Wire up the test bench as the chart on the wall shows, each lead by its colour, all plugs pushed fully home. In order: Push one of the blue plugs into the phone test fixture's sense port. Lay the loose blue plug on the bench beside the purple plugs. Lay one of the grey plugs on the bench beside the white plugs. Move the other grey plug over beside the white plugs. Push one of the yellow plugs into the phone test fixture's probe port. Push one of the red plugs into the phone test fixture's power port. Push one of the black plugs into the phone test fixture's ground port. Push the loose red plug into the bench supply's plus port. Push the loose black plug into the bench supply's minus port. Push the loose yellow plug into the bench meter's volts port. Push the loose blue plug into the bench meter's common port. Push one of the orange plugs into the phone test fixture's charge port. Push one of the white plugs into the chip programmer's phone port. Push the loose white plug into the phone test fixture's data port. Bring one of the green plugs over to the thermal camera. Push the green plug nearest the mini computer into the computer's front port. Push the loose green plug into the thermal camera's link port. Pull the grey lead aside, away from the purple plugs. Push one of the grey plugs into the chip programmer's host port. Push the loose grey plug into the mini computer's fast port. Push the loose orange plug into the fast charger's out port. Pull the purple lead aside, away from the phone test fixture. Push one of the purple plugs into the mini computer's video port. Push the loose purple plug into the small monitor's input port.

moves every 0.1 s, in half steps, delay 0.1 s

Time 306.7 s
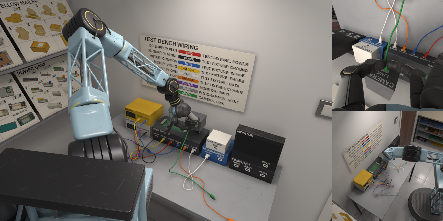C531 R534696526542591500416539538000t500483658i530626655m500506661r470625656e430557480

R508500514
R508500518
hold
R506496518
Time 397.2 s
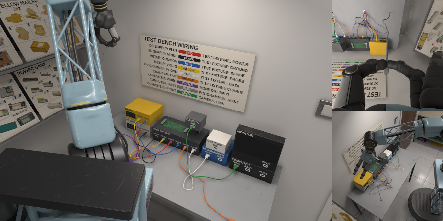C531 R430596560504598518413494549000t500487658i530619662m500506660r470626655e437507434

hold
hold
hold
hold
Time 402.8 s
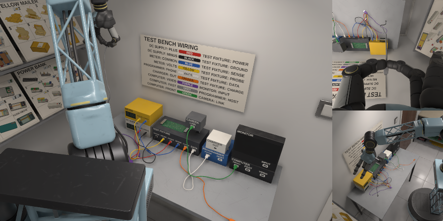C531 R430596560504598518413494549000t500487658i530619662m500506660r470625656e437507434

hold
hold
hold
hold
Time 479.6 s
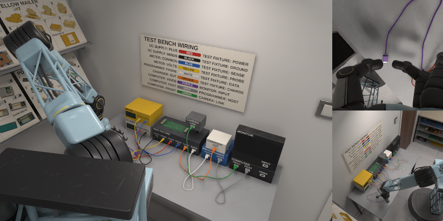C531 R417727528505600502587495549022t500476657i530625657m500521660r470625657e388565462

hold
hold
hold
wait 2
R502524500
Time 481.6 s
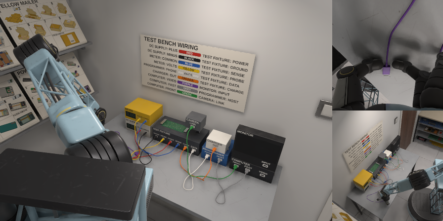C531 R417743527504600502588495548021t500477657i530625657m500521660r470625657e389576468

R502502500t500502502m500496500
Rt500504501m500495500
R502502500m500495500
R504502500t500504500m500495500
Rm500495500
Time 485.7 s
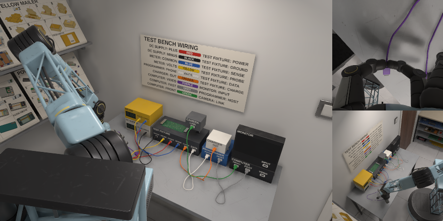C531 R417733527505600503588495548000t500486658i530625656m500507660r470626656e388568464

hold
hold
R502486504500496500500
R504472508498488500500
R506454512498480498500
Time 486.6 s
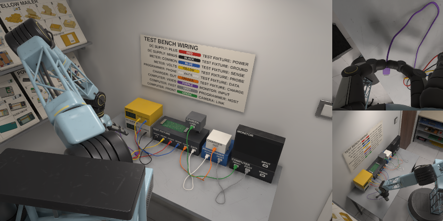C531 R419716532506600502573495569000t500486658i530626655m500507660r470626655e391557460

R517382528496448494500
R517374530496444494500e527430467
R517374528496442494500e527434465
R519374525496442494500
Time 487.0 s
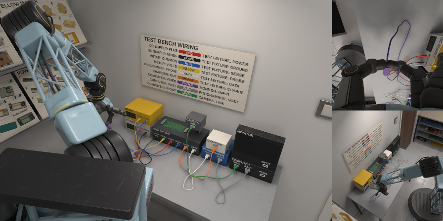C531 R422694537508600503546494589000t500486658i530626655m500507660r470626655e397543453

R521376521496442492500
R524376519498440492500
R522378519498438492500
R524380517498438492500e545436459
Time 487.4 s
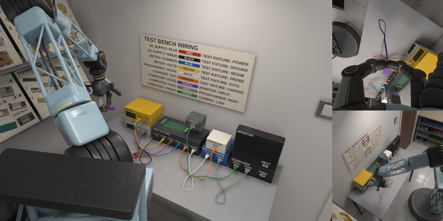C531 R427665542511599506498494600000t500486658i530626655m500507660r470626655e406528445

R524382513500440494500e545440457
R524386509500442494500
R522392507500444494500
R522400507500448496500
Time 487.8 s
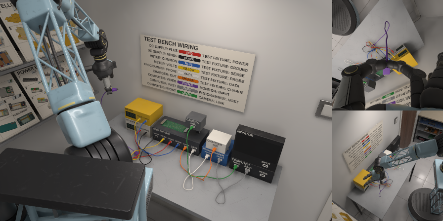C531 R431644544512599511461495592000t500486658i530626655m500507660r470626655e417515436

R518408506502452498500
R518414502502458498500
R514422500500462498500
R512430498500468498500
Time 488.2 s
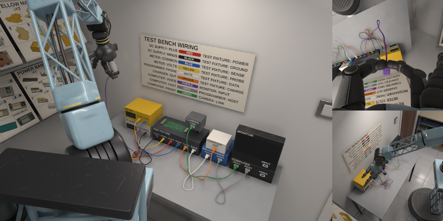C531 R435624545508598516430494571000t500486658i530626655m500507660r470626655e427507429

R510438498500472500500
R512438496500478500500e523482477
R510440496500480500500e517486478
R508442496498484500500
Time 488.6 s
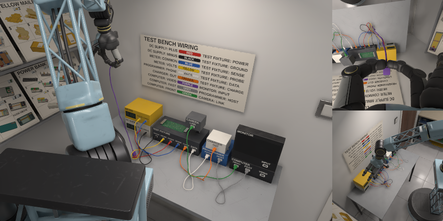C531 R437611545506598518419494558000t500486658i530626655m500507660r470626655e433503424

R508444496498488500500
R508448496500490500500
R506454496500492500500
R504462496
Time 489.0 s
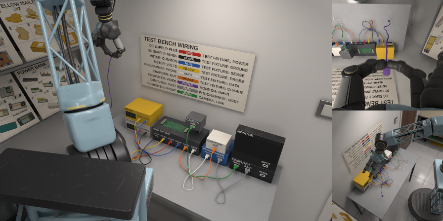C531 R438601544504598518414494551000t500486658i530626655m500507660r470626655e436500420

R504468498500496500500
R502478498
R502482498
hold
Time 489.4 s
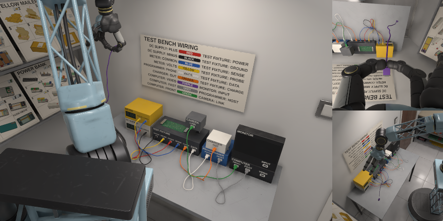C531 R439595544504598518413494549000t500486658i530626655m500507660r470626655e438499419

hold
hold
hold
hold
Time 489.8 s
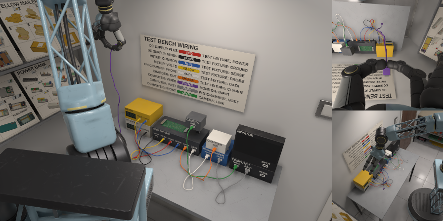C531 R439595544504598518413494550000t500486658i530626655m500507660r470626655e438499418

hold
hold
hold
hold
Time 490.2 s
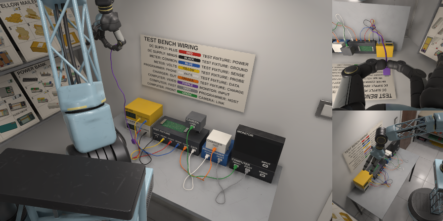C531 R439595544504598518413494550000t500486658i530626655m500507660r470626655e438499418

hold
hold
hold
hold
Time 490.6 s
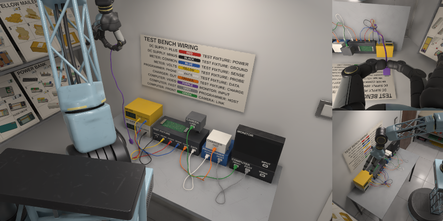C531 R439595544504598518413494550000t500486658i530626655m500507660r470626655e438499418

hold
hold
hold
hold
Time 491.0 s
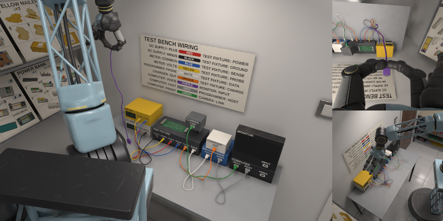C531 R439595544504598518413494550000t500486658i530626655m500507660r470626655e438499418

hold
hold
hold
hold
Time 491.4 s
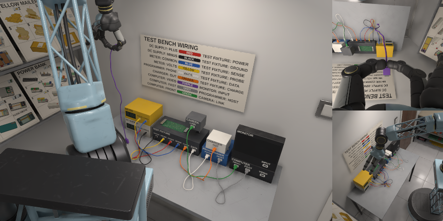C531 R439595544504598518413494550000t500486658i530626655m500507660r470626655e438499418

hold
hold
hold
hold
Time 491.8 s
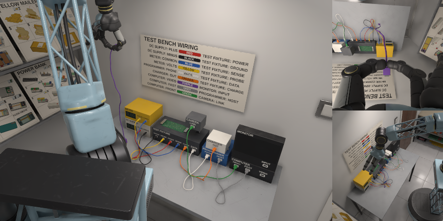C531 R439595544504598518413494550000t500486658i530626655m500507660r470626655e438499418

hold
hold
hold
hold
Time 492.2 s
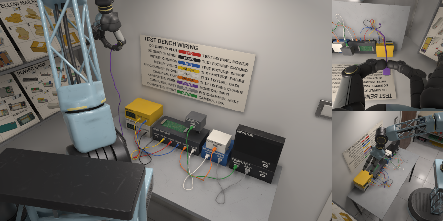C531 R439595544504598518413494550000t500486658i530626655m500507660r470626655e438499418

hold
hold
hold
hold
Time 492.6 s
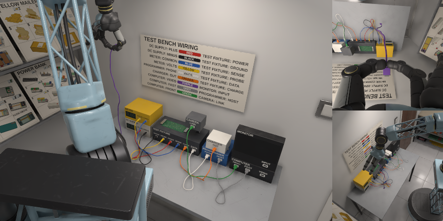C531 R439595544504598518413494550000t500486658i530626655m500507660r470626655e438499418

hold
hold
hold
hold
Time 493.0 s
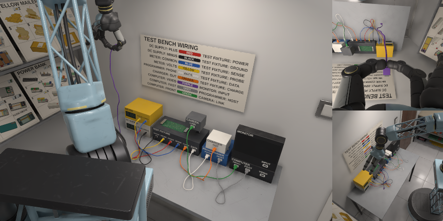C531 R439595544504598518413494550000t500486658i530626655m500507660r470626655e438499418

hold
hold
hold
hold
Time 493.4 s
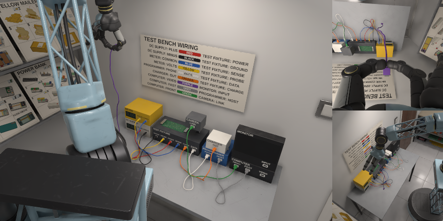C531 R439595544504598518413494550000t500486658i530626655m500507660r470626655e438499418

hold
hold
hold
hold
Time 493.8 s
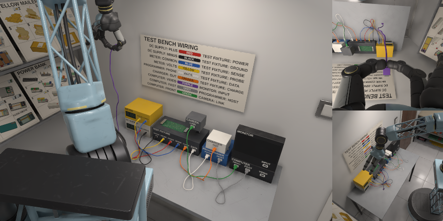C531 R439595544504598518413494550000t500486658i530626655m500507660r470626655e438499418

hold
hold
hold
hold
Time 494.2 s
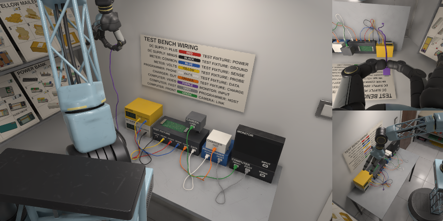C531 R439595544504598518413494550000t500486658i530626655m500507660r470626655e438499418

hold
hold
hold
hold
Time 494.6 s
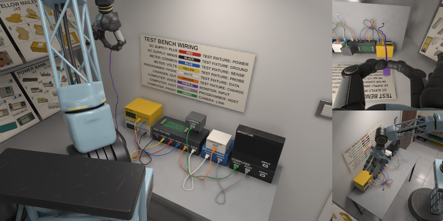C531 R439595544504598518413494550000t500486658i530626655m500507660r470626655e438499418

hold
hold
hold
hold
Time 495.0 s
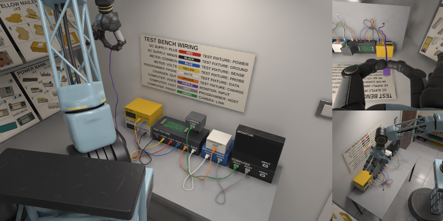C531 R439595544504598518413494550000t500486658i530626655m500507660r470626655e438499418

hold
hold
hold
hold
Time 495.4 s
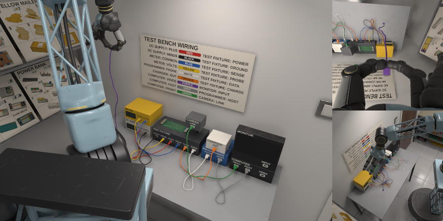C531 R439595544504598518413494550000t500486658i530626655m500507660r470626655e438499418

hold
hold
hold
hold
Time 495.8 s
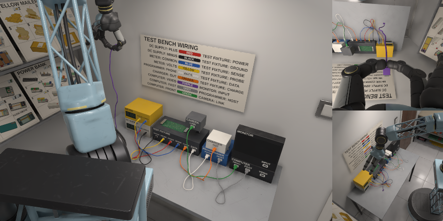C531 R439595544504598518413494550000t500486658i530626655m500507660r470626655e438499418

hold
hold
hold
hold
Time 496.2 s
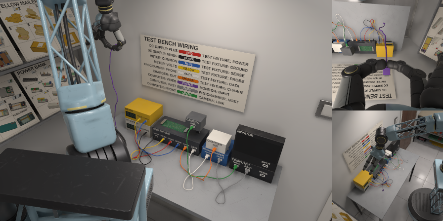C531 R439595544504598518413494550000t500486658i530626655m500507660r470626655e438499418

hold
hold
R506498494
R514496486500504500500
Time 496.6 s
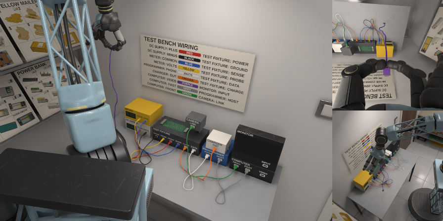C531 R439595544504598518413494550000t500486658i530626655m500507660r470626655e438499418

R523494477500508500500
R529494469500510500500
R537492463500514500500
R545492455498516500500
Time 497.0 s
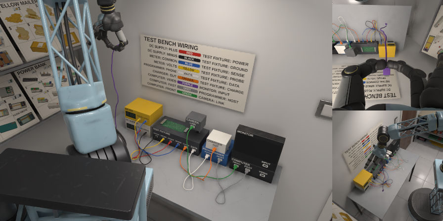C531 R444594539505598518416494554000t500486658i530626655m500507660r470626655e441497413

R555490447498520500500
R564492442500522500500
R572492434500526500500
R580492426498530500500
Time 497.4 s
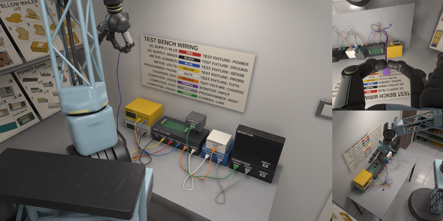C531 R457592526508598517427494568000t500486658i530626655m500507660r470626655e448493402

R588492420498532500500
R596492415498534500500
R600494411498536500500
R602496411498538500500
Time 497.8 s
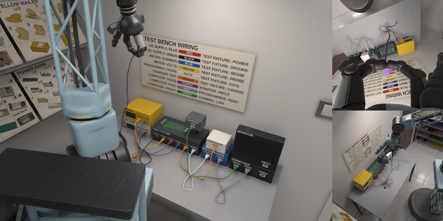C531 R474590512510598515442494581000t500486658i530626655m500507660r470626655e458489388

R602500415498538500500
R604502417498538498500
R606504417498536498500
R606508419498536500500e535500449
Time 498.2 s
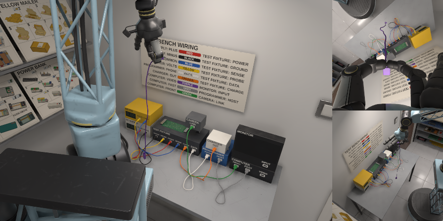C531 R495590494514598512466494594000t500486658i530626655m500507660r470626655e467489375

R606512421498534500500e531502457
R606516423498534498500
R600516427498532498500
R590514434498528498500
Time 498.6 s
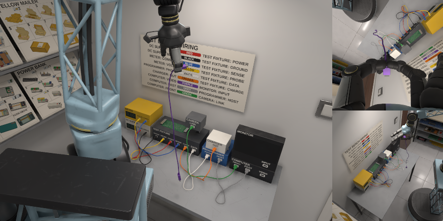C531 R517593478516598508490494599000t500486658i530626655m500507660r470626655e472489367

R582514442498524498500
R575516450498522498500
R565516456498518500500
R557516462500516500500
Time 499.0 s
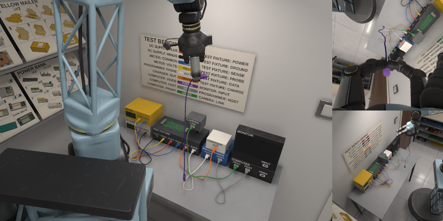C531 R535597465517598504508495600000t500486658i530626655m500507660r470626655e472489366

R549514469500512498500
R541510475500510498500
R528508483
R520506487500506498500
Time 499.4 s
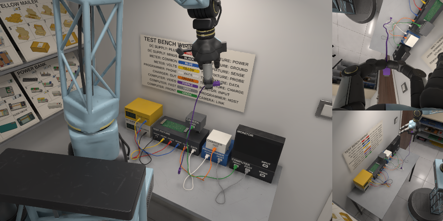C531 R544599460517598503515495599000t500486658i530626655m500507660r470626655e471489368

R510504492
hold
hold
hold
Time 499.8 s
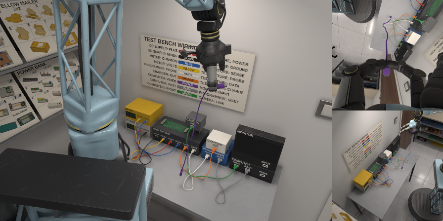C531 R545600459518598503517494598000t500486658i530626655m500507660r470626655e471489368

hold
hold
hold
hold
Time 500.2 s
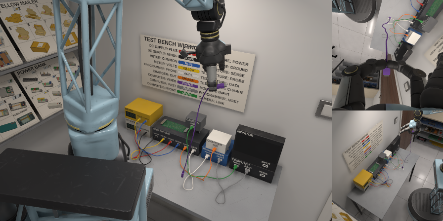C531 R545600459518598503517494598000t500486658i530626655m500507660r470626655e471489368

hold
hold
hold
hold
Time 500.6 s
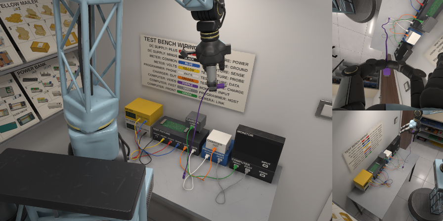C531 R545600459518598503517494598000t500486658i530626655m500507660r470626655e471489368

hold
hold
hold
hold
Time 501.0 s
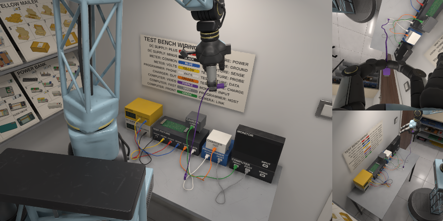C531 R545600459518598503517494598000t500486658i530626655m500507660r470626655e471489368

hold
hold
hold
hold
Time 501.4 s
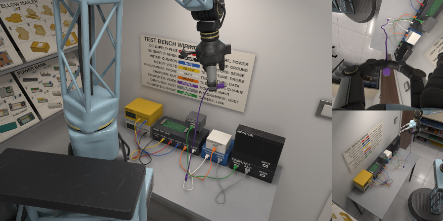C531 R545600459518598503517494598000t500486658i530626655m500507660r470626655e471489368

hold
hold
hold
hold
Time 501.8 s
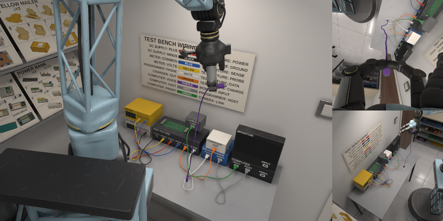C531 R545600459518598503517494598000t500486658i530626655m500507660r470626655e471489368

hold
hold
hold
hold
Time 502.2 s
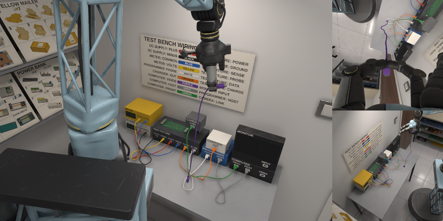C531 R545600459518598502517494598000t500486658i530626655m500507660r470626655e471489368

hold
hold
hold
hold
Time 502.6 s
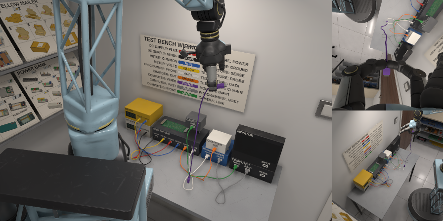C531 R545600459518598503517494598000t500486658i530626655m500507660r470626655e471489368

hold
hold
hold
hold
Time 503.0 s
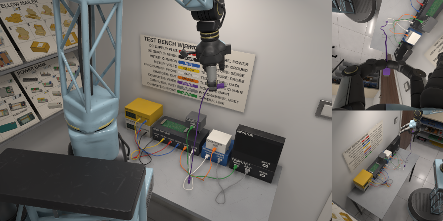C531 R545600459518598503517494598000t500486658i530626655m500507660r470626655e471489368

hold
hold
hold
hold
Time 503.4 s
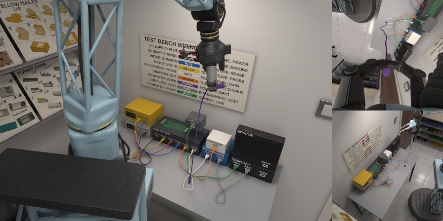C531 R545600459518598503517494598000t500486658i530626655m500507660r470626655e471489368

hold
hold
hold
hold
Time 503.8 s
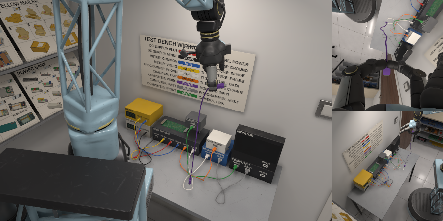C531 R545600459518598503517494598000t500486658i530626655m500507660r470626655e471489368

hold
hold
hold
hold
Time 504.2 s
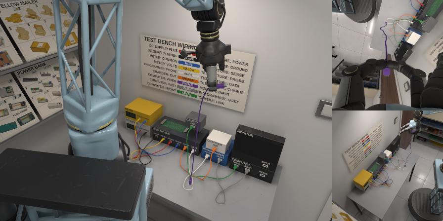C531 R545600459518598503517494598000t500486658i530626655m500507660r470626655e471489368

hold
hold
hold
hold
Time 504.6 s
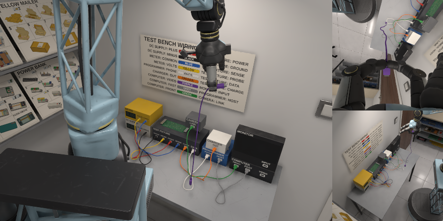C531 R545600459518598503517494598000t500486658i530626655m500507660r470626655e471489368

R504504492
R508510484
R511518480498500502500
R511528480
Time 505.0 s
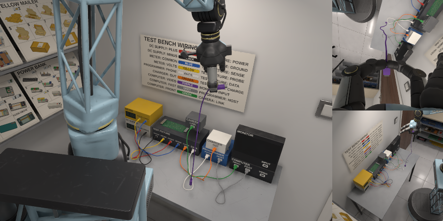C531 R546601457518598503517494598000t500486658i530626655m500507660r470626655e471489368

R508536484498500500500
R508542488
R512554488
R518568488
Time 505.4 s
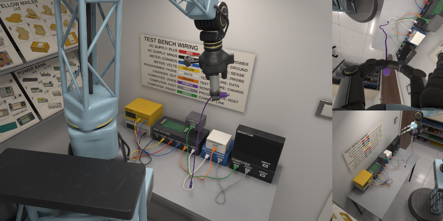C531 R549610453518598501517496599000t500486658i530626655m500507660r470626655e470489375

R524578485
R533584479e477510611
R535584475500498498500
R535576477
